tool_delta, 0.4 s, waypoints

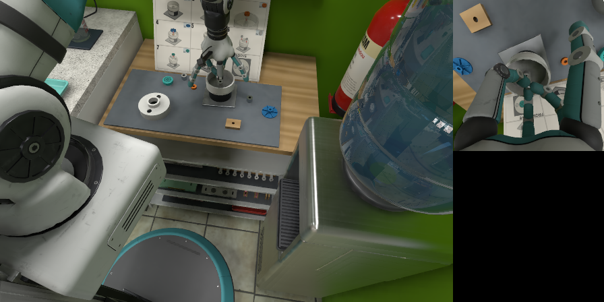R -19 596 704, 0 100 0, -16 0 99, 3, tips 0 -9 132, 95 -31 143, 6 7 132, -6 8 132, -92 -30 144. Base. Camera 704, 1 83 55, 100 -2 0

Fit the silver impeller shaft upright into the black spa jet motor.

R491502497500500500497t500508493i497501502m495494494r505494494l503501501
